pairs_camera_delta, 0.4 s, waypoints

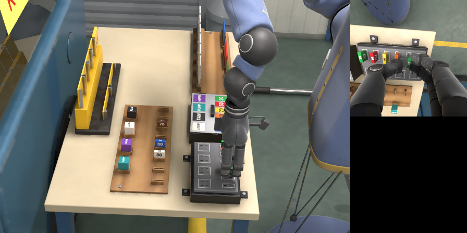R 143 131 1495, -4 81 59, -2 59 -81, 2, tips 0 -13 175, 15 12 178, -15 12 178. Camera 1067, 3 -81 -59

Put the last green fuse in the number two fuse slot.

position x=+0 y=+12 z=+9 grip=-2 thumb thumb_x=+0 thumb_y=+31 thumb_z=-18 index index_x=+0 index_y=-26 index_z=-13 middle middle_x=+0 middle_y=-26 middle_z=-14
